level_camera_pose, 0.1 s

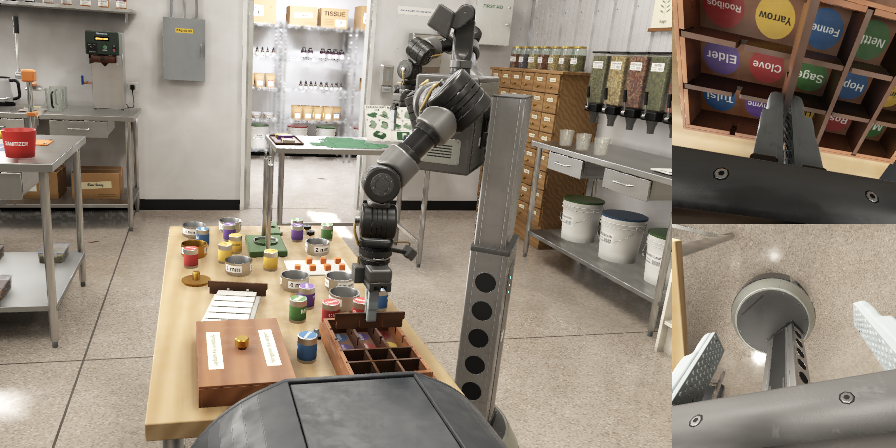R 275 242 2344, 0 100 0, 79 0 62, 110. L 104 530 1220, 0 100 1, 20 1 -98, 4. Base. Camera 625, 2 26 96, 100 -6 0
R569561836500600500579500562110 L526632555500600501520501402004 B500500500

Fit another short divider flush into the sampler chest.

L527636554500600500520500402000
